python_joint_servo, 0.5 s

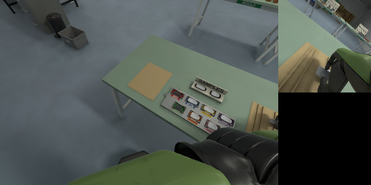R joints -58 73 42 16 119, 105 -797 25, -3 -2 -100, 57 -82 0, 13, tips 17 27 107, 17 66 108, 6 44 68, -10 40 60. Torso joints 714. Base. Camera 116 -21 673, 52 -16 -84, -29 -96 0
arm.servo_j([-1.007, 1.281, 0.735, 0.272, 2.071])
arm.gripper.move(0.013)
arm.move_thumb(0.017, 0.027, 0.107)
arm.move_index(0.017, 0.066, 0.108)
arm.move_middle(0.006, 0.044, 0.068)
arm.move_ring(-0.010, 0.040, 0.060)
torso.move(0.714)
base.move(0.000, 0.000, 0.000)

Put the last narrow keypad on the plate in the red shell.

arm.servo_j([-1.016, 1.385, 0.999, -0.153, 2.104])
arm.gripper.move(0.000)
arm.move_thumb(0.018, 0.030, 0.105)
arm.move_index(0.018, 0.061, 0.106)
arm.move_middle(0.006, 0.045, 0.064)
arm.move_ring(-0.010, 0.041, 0.058)
